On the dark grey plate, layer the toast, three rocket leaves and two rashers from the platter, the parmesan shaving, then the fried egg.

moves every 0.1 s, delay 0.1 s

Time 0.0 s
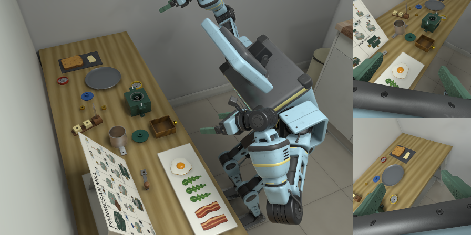C545 R485689634421556523534510594110e567714657 L530711451432558545564515576110e589738379

hold
R500497500e506494500 L500497500
R501490501e515482499 L501489500e501490500
R502481501500500501500e518472499 L502481500e501482501
R502475500e515467499 L501475500500500501500e501477502
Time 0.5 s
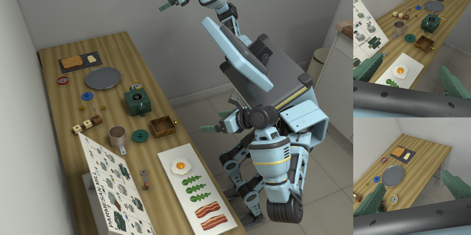C545 R485686634421556523534510593110e570711656 L531708451432558545564515576110e589735380

R501473500e512466498 L500473500e501474502
R500478500e508472499 L500479500e502478501
R499482500e506476500 L500482500e503482501
R499486500e507477501 L499486500e505484501
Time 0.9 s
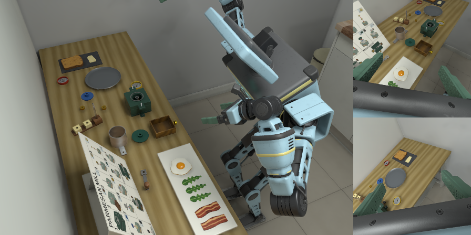C545 R486674634420556523534510594110e576695656 L531697451432557545563516576110e590724380

R498493499500500499500e508481501 L498494500500500499500e507490501
R498500499e505490500
hold
L500500500
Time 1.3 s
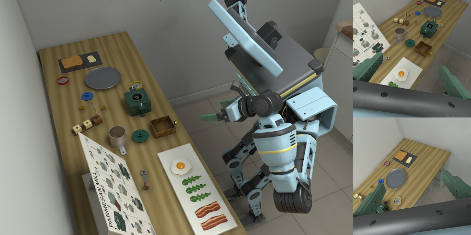C545 R485673634421557523534510594110e578690656 L530696451432558545564515576110e592721381

hold
hold
R498503495500499500500 L504503496500500499500
R495509489500497501500 L509508491499499497500
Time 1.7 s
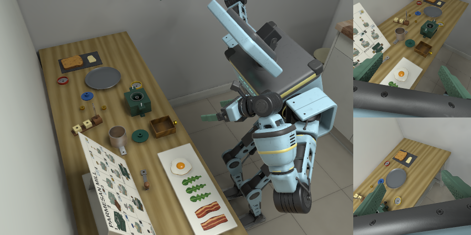C545 R485673634421557523534510594110e578690656 L530695451432558545564515576110e592721381

R490518479501495501500 L517514482498499495500
R486526470502493501500 L525519474496499493500
R484531463502490501500 L531522469496498492500
R484532459502489502500 L534522467496497492500
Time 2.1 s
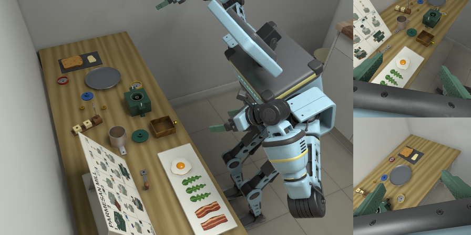C545 R480682623418555517525508596110e575692657 L539702442437565542564513576110e602723377

R487528463501490502500 L531519471496498493500
R490522471501492501500 L525515477497498494500
R491518477501494500500 L520512481497498495500
R491518478501494499500 L519511482497498496500e534500503
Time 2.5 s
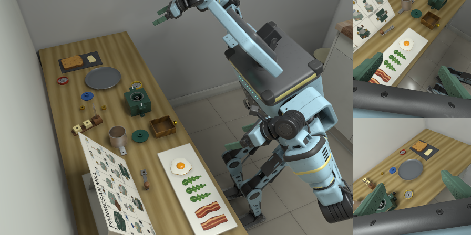C545 R474693608415553506511506599110e567696657 L552710429442573536561510578110e630722376

R491518476500493499500 L519511481498497496500
R491518475500493499500 L520512480498496496500
R490519475501493498500 L521512479498496496500
R488522471501492497500 L524515474498494496500e499535508
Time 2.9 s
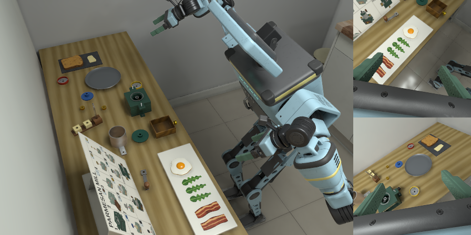C545 R470701597416555498501505600110e559698656 L561715421444577531558509581110e634732378

R486528463501490496500 L530518468498492495500e509534511
R486530460501490495500 L533519467498491494500e519529513
R486528463502490494500 L531518469499490495500e522522514
R487526466502491494500 L528517471499490496500e526517514
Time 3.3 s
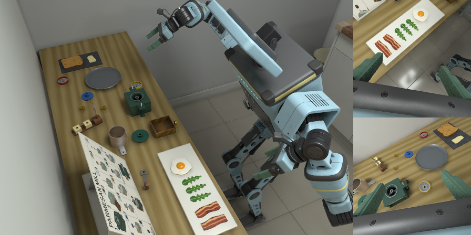C545 R464713581422561487487504599110e540711651 L575723407446581523548507587110e640745383

R487527467502491493500e460533477 L528516472499489496500e534511516
R487526466503491493500e464527474 L528515471500488496500e539507518
R487526465503491492500 L530517470500487497500e540507522
R485530461504490489500 L532519467500484497500e539510525
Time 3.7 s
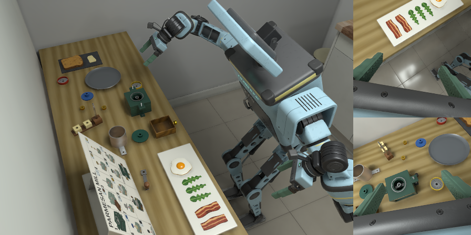C545 R458725566431570480474502596110e524724640 L587730395447584514533505594110e656750391

R484531460505489489500 L535519464501482498500e537509528
R485530461506489489500 L535520464501481499500e538506531
R489525468505492491500 L535520464501479499500e539501533
R492517477503494494500 L535519464501478500500e538495534
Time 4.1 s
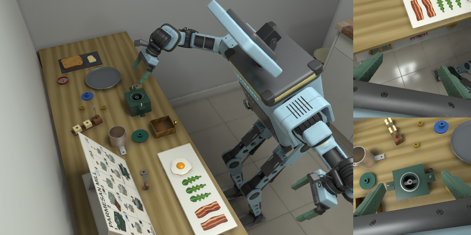C545 R451738550447582476459500591110e510732623 L602739379447585500504503600110e673752404

R495510487502497496500 L536519464501477501500e537490535
L536519464501476501500e534487534
L535518464501476501500e527486529
R500500501 L533517466501477502500e516495522
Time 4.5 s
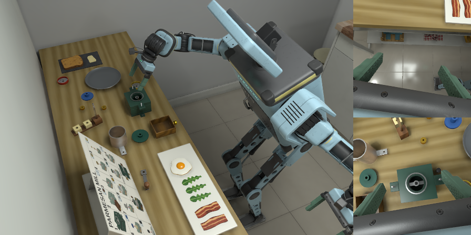C545 R450740547451584476457500590110e508733619 L616746365449585485474501597110e684749415

L528515471500480502500
L519511480500486501500
L511506488500492500500
L505502495500496500500
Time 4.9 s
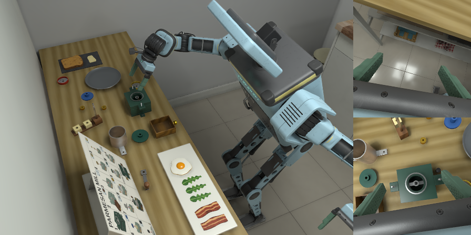C545 R450740547451584476457500590110e508733620 L628752354453584473449500586110e689748423

hold
hold
hold
B501499500
B502496500
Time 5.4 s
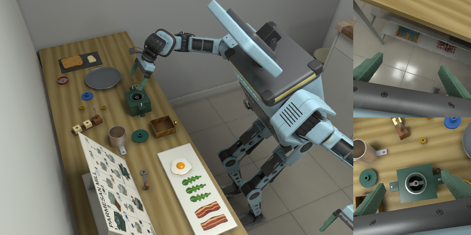C545 R450740547451584476457500590110e508733620 L628752354453584472448500586110e689748423

B504492499
B506489498
B508486498
R499500500 L499500500 B510484498
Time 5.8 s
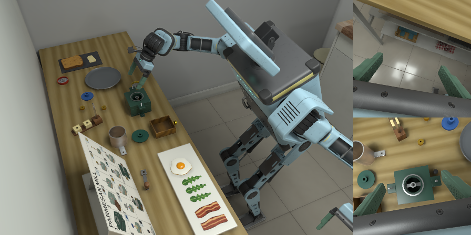C545 R447740550451584477457500590110e504733623 L624752357453584472449500586110e685748426

B512481498
B513478498
B514475497
B516472496
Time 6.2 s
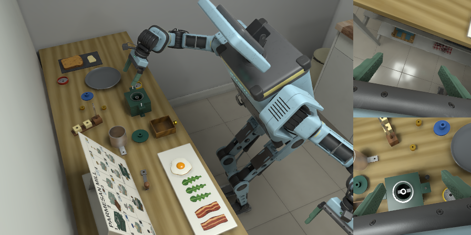C545 R439740557451584477458500591110e497733631 L615753363453584473449500586110e675748432

B517470496
B518469497
B520467496
B521465496
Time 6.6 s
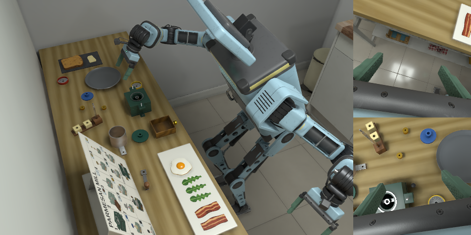C545 R429740567450584477459500591110e489733639 L603753371453584473450500587110e666748439

B521464496
B521463496
B522461495
B523461495
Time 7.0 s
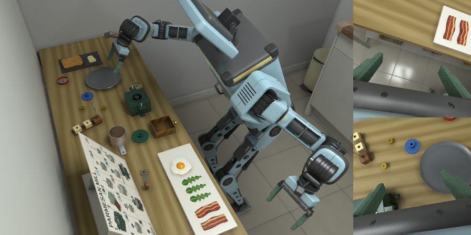C545 R414740583450584478460500592110e473733656 L585753384452584474451500587110e647748452

B523461495
B523460495
B523460495
B523461495
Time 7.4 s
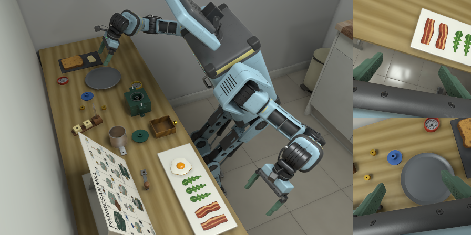C545 R399740598450584479462500592110e459733670 L568753397452584474453500588110e630748465

B522462496
B522463496
B521463496
B520465496
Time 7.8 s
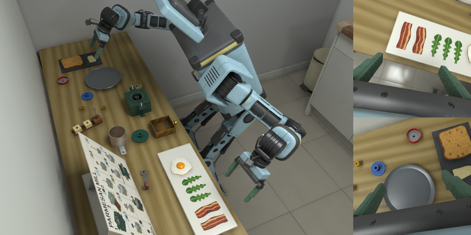C545 R387740612449584480463500593110e449733681 L553753408452584475454500589110e618748473

B519467496
B519469496
B517470496
B516472497
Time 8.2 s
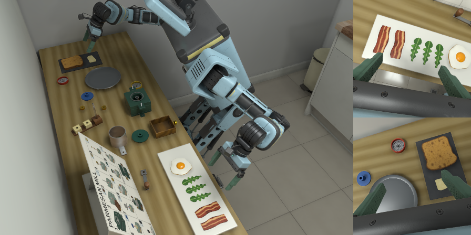C545 R374740626449584480464500593110e436733696 L537753421451584476455500589110e601748486

B514475497
B513478497
B511481497
B510484498
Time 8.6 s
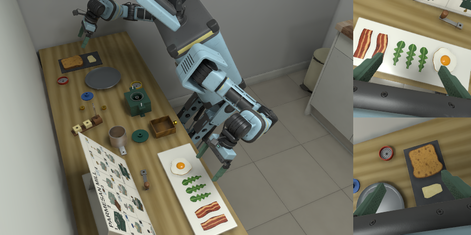C545 R365740637449584481465500594110e428733705 L526752430451584476456500590110e592748494

B508487499
B506489499
B504492499
hold
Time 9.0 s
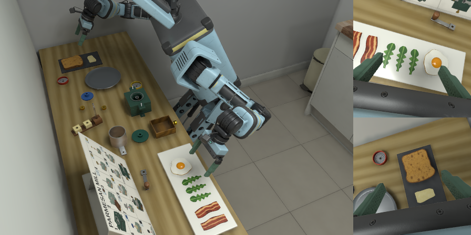C545 R361740641449584481465500594110e425733709 L521752433451584476456500590110e588748497

hold
hold
R497506499501499497500
R492516499503498493500
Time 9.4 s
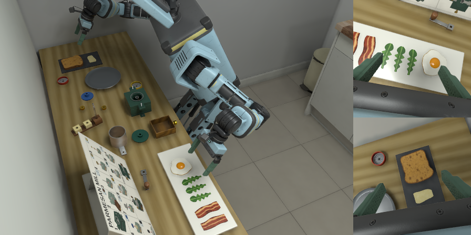C545 R361740642449584481465500594110e424733709 L521753434451584476456500590110e588748497

R487527497506497488500
R483535495507497484500
R480540495508496482500
R479542496509495481500e480497464
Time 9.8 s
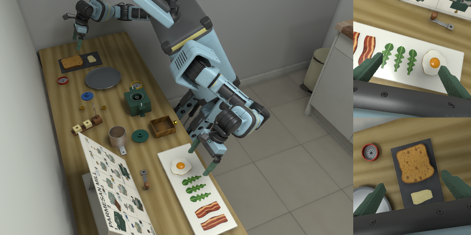C545 R354753640468594487461500592110e418735698 L521753434451584476456500590110e588748497

R480540496509495481500e480490462
R481535497508496484500
R486525498506498488500
R492516499504499493500
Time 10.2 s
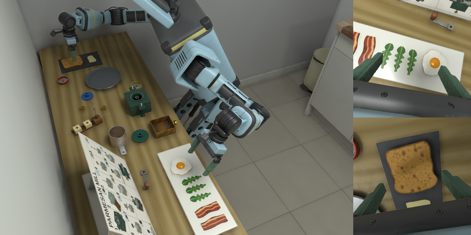C545 R347768639493600496455500589110e412732685 L521752434451584476456500590110e588748497

R496507500502499497500
hold
hold
hold
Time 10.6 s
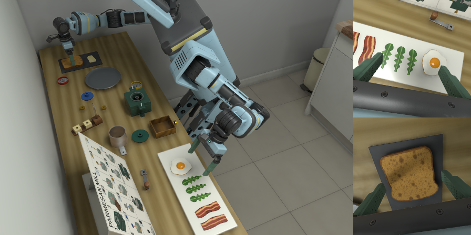C545 R345772638500600500453500588110e410731678 L521752434451584476456500590110e588748497

R503507499
R507513498
R507514499
R505513500
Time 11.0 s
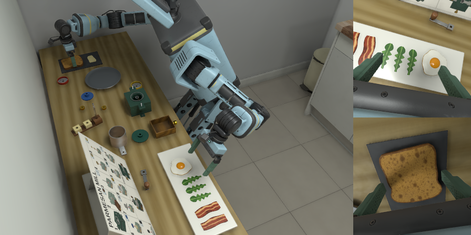C545 R347776638500600500453500589110e411734680 L521753434451584476456500590110e588748497

R502512500
R501512499
R500511499
R500513499
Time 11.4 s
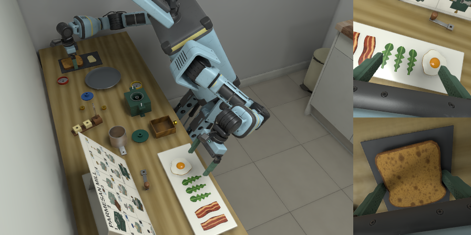C545 R347779638499600500454500589110e411736681 L521752434451584476456500590110e588748497

R500514499
hold
hold
R500509499
R500504499
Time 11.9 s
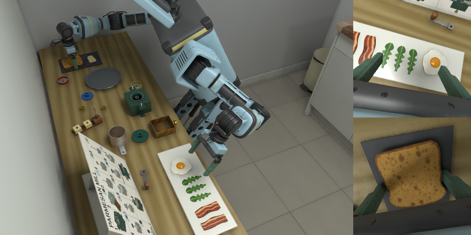C545 R347779638499600500454500589110e411736680 L521753434451584476456500590110e588748497

R500499499
R500494499
R500494499
hold
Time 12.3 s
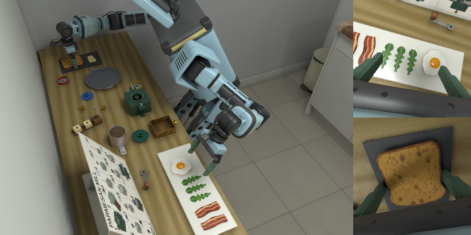C545 R347778637500600500453500588110e411735680 L521752434451584476456500590110e588748497

hold
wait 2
R500500500500500500467
hold
hold
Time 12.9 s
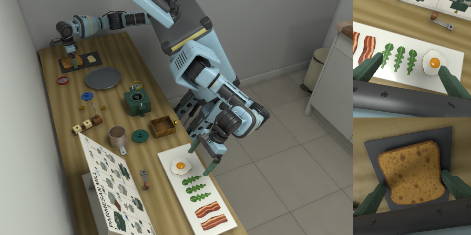C545 R347778638500600500454500589106e411735680 L521752434451584476456500590110e588748497

hold
hold
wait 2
R500503500
R500506500
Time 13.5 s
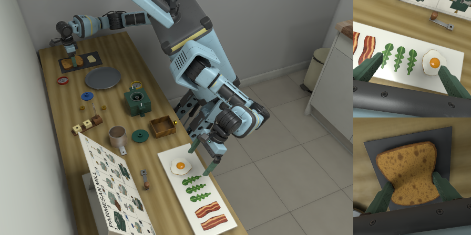C545 R347778638500600500454500589077e411735680 L521752434451584476456500590110e588748497

hold
hold
R500501500
hold
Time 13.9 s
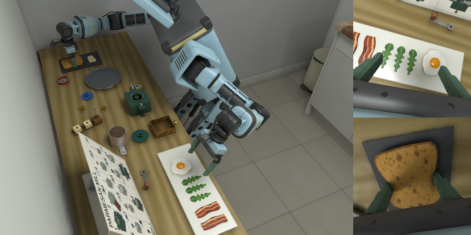C545 R347779638500600500454500589077e411735680 L521753434451584476456500590110e588748497

hold
hold
R500501501
hold
hold
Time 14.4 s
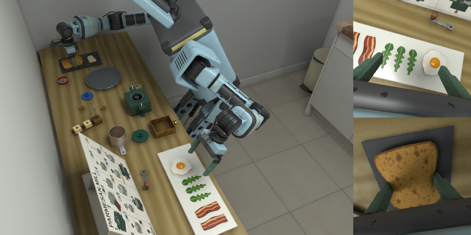C545 R347779638500600500454500589077e411736681 L521753434451584476456500590110e588748497

hold
R500501500500500500490
hold
hold
hold
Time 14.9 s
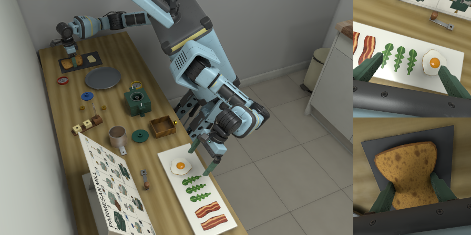C545 R347779638500600500453500589068e411736681 L521753434451584476456500590110e588748497

R500497500
R499490500
R501481498e497487502
R506474495e497481505
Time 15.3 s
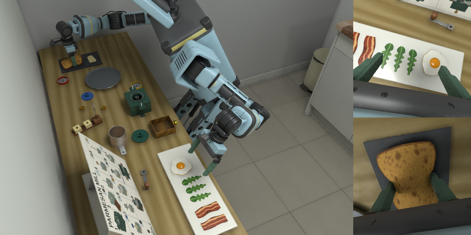C545 R347776638500600500454500589068e411735681 L521753434451584476456500590110e588748497

R510475493e498484506
R513485492e500490507
R511495493e500494505
Re500496502
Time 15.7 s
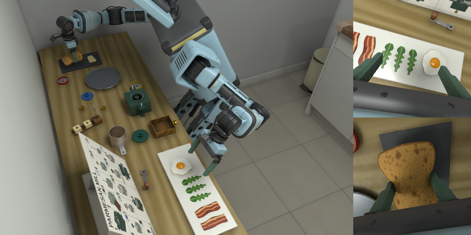C545 R352768634499600500453500588068e411728684 L521752434451584476456500590110e588748497

hold
hold
hold
hold
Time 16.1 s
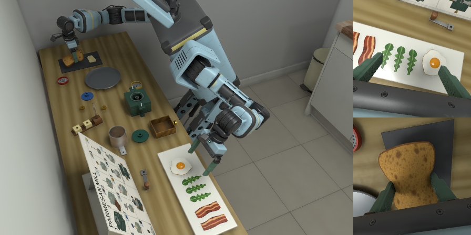C545 R352768634499600500453500589068e411728684 L521753434451584476456500590110e588748497

R508500495500502500500
R517501488500504499500
R527501481500507499500
R536501475500510500500
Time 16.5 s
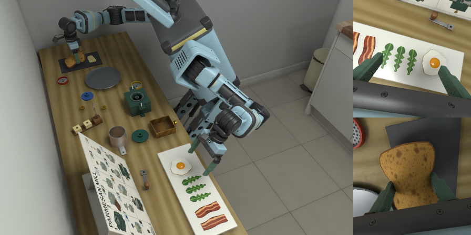C545 R359768630500600500459500591068e411730685 L521753434451584476456500590110e588748497

R541500472500512500500e501503503
R543501471500512499500e499497500
R544500470500512499500e498498496
R544501470500513499500e497496493
